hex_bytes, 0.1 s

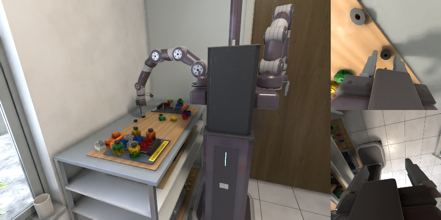R 736 303 1155, 0 100 0, 93 0 -38, 94. L -203 451 1310, 1 100 0, -34 0 94, 42. Base. Camera 494, -2 31 95, 100 5 0

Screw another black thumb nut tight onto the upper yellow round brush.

8008008008008008000007FA8008418008008008D9800800800
